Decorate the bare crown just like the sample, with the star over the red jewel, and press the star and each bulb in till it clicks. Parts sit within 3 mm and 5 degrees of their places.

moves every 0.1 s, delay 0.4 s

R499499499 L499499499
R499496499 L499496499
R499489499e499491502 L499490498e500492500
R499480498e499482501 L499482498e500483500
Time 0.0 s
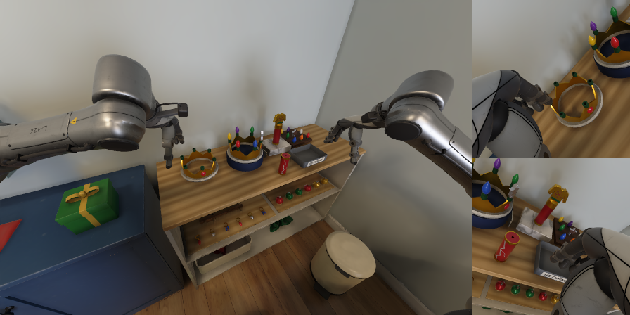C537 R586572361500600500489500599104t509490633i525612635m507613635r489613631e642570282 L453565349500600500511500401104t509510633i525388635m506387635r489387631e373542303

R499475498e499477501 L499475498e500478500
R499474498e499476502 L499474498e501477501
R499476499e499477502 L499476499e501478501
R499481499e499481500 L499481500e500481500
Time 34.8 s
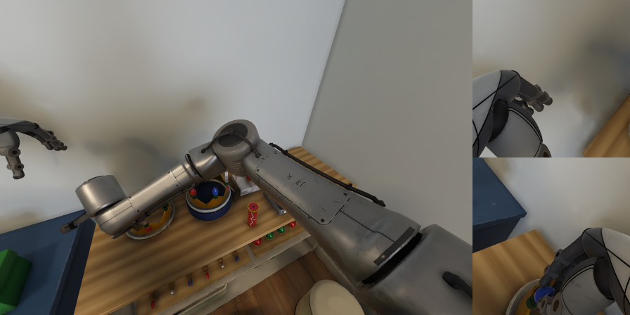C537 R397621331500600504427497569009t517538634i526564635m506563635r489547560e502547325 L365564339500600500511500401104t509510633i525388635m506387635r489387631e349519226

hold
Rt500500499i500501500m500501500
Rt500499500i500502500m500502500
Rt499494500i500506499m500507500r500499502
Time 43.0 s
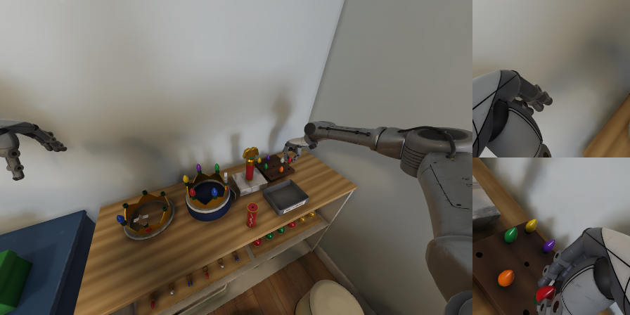C537 R571625419500600500428500569012t516535634i527564636m507563635r489543568e612549322 L364565338500600500511500401104t509510633i525388635m506387635r489387631e348519226

R453471499t503528489i496482493r500501497
R452474497t503527489r500501497
R451476496t503527489r500501498e476486510
R450479494501500500500t503527489e474484510
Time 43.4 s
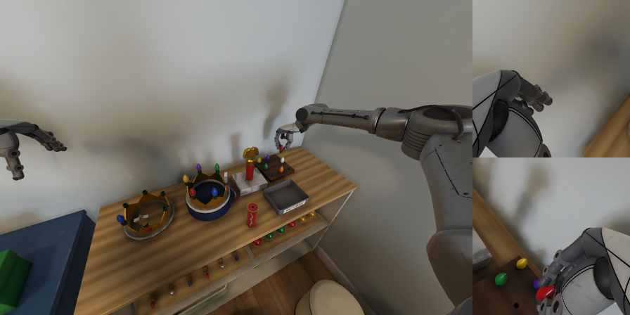C537 R556608421500600499428500570011t516536634i526564636m506562634r489544565e608538325 L364565338500600500511500401104t509510633i525388635m506387635r489387631e348519226

R449481493501501500500t503527489r500502499
R450482491t503527489
R449484489t503527489
R450486487t503527489e470488508
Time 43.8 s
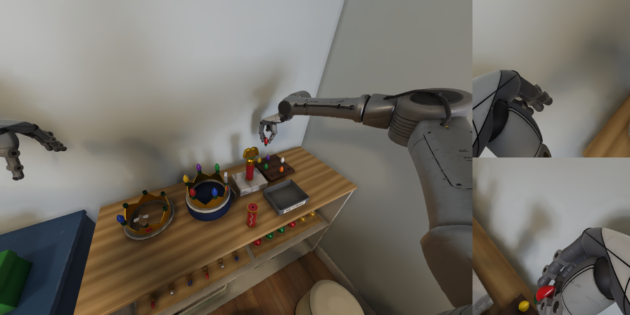C537 R534597420500600499428500570011t516536634i527564636m507562634r489545561e600531329 L364565338500600500511500401104t509510633i525388635m506387635r489387631e348519226

R450487485t503527489
R449487484t503527489i495481492
R449489483t503527489
R451491481500501500500t503527489e466492505
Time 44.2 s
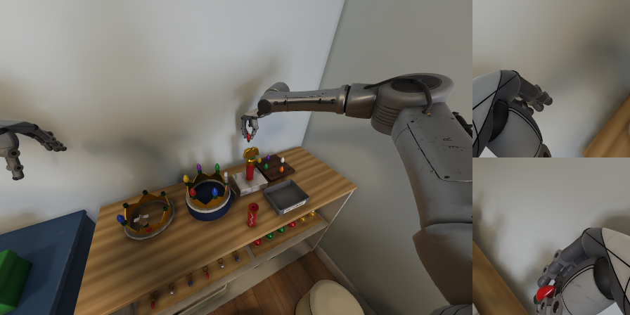C537 R509589416500600500429500570011t516536634i527564636m507562634r489547560e586523333 L364565338500600500511500401104t509510633i525388635m506387635r489387631e348519226

R451492479t503527489e465490503
R451492477t503527489m500491496e465491502
R452493476t503527489
R453494475t503527489
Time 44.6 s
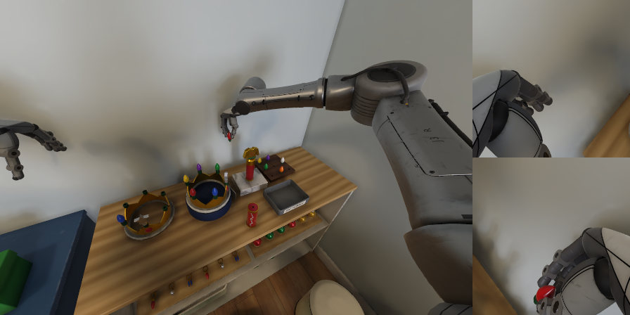C537 R489585410500600500429500570011t516536634i527563636m507562634r489547560e576520335 L364565338500600500511500401104t509510633i525388635m506387635r489387631e348519226

R453495473t503527489
R454496471500501501500t503527489e464496498
R455497470t503527489e463495496
R456498468t503527489
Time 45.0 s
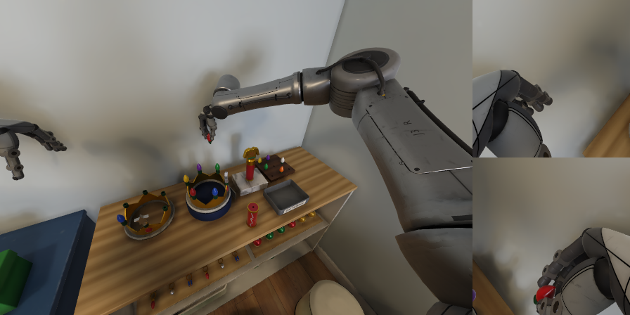C537 R465582399501600500430501571011t516536634i527564636m507562635r489547560e558515336 L364565338500600500511500401104t509510633i525388635m506387635r489387631e349519226

R457498466t503527489
R459500465t503527489
R460502465t503527489m499491496e464498491
R460503463501501500500t503527489i495480492e462498489
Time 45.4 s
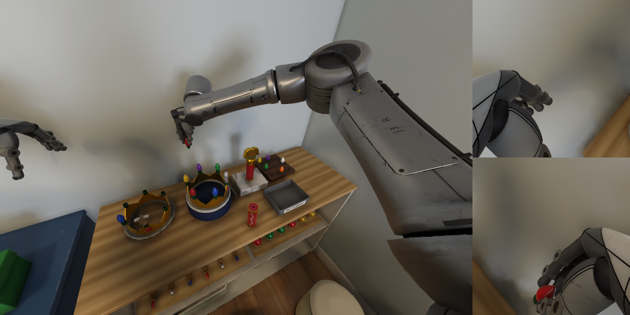C537 R445581387500600499430501572011t516536634i527564636m507562635r489547560e544513335 L364564338500600500511500401104t509510633i525388635m506387635r489387631e349519226

R462505461t503527490e463502489
R466508462t503527490e467505490
R472510466t503527489e471507491
R480511473t503527489e477507493
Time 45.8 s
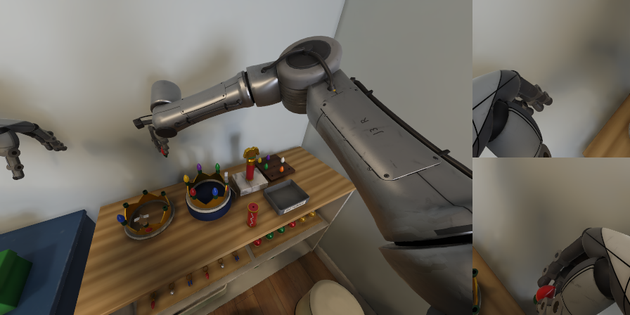C537 R426582372501600500431500572011t516536634i528563636m507562635r489547560e529512331 L365565338500600500511500401104t509510633i525388635m506387635r489387631e349519226

R489512482t503527489
R496509491t503527489
R499504496t503527489
Rt503527489i494480491
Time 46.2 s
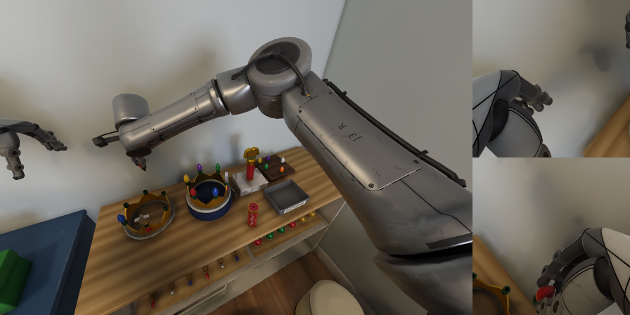C537 R414586359501600500431500572011t516536634i528563636m507562635r489547560e520512328 L365565339500600500511500401104t509510633i525388635m506387635r489387631e349519226

Rt503527489
Rt503527489
Rt503527489 B500500505
Rt504527489 B500500519
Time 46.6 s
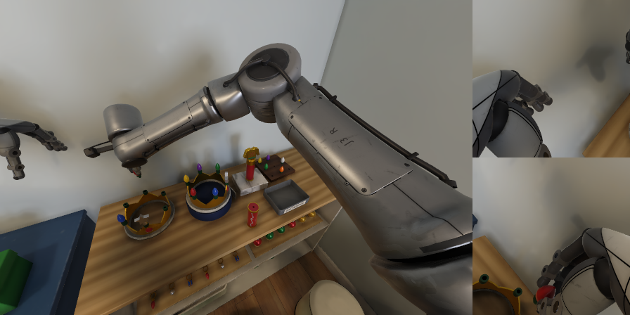C537 R411590356501600500431500572010t516536634i528563636m507562635r489547560e516514327 L365565339500600500511500401104t509510633i525388635m506387635r489387631e349519226

Rt504527489 B500500536
Rt504527489 B500500544
Rt504527489i493480491 B500500541
Rt504527489 B500500527
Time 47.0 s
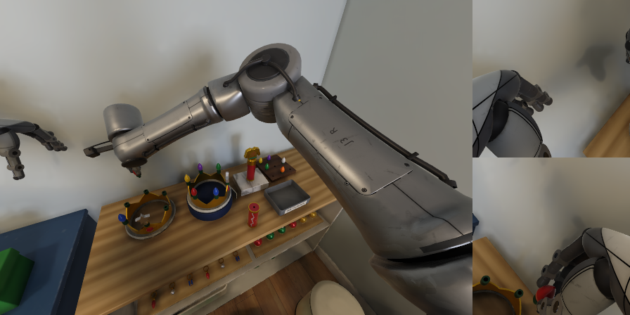C537 R411589356500600500431500572010t516536634i528562636m507562635r489547560e516514327 L365565339500600499511499401104t509510633i525388635m506387635r489387631e349519227

Rt504527489m500492496
Rt504527489m500493497
Rt504527489i497479491
R501499498t504528489
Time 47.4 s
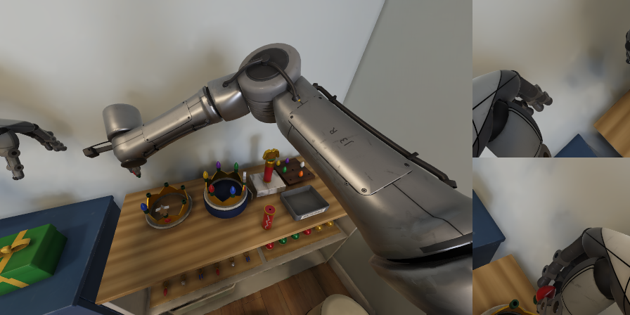C536 R411589356501600500431500572011t516536634i525564636m507562634r489547560e516514327 L365565339500600500511500401104t509510633i525388635m506387635r489387631e350519227

R500498497500500500500t504528489
Rt504527489
Rt503527489
Rt503527489
